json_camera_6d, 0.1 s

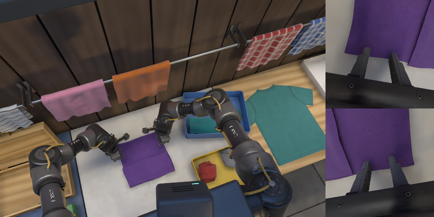R -20 170 1296, -14 51 85, -37 -82 44, 33. L -221 236 1264, 16 41 90, 37 82 -44, 37. Camera 1284, 0 -42 -91
{"right": {"position": [-0.020, 0.170, 1.296], "rotation": [-0.920, 0.252, -0.301, -0.368, -0.820, 0.438], "gripper": 0.033}, "left": {"position": [-0.221, 0.236, 1.264], "rotation": [0.916, -0.401, 0.023, 0.370, 0.819, -0.439], "gripper": 0.037}}

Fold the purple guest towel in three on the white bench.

{"right": {"position": [-0.031, 0.147, 1.304], "rotation": [-0.920, 0.265, -0.290, -0.368, -0.838, 0.402], "gripper": 0.033}, "left": {"position": [-0.230, 0.213, 1.272], "rotation": [0.919, -0.392, 0.031, 0.371, 0.838, -0.401], "gripper": 0.034}}
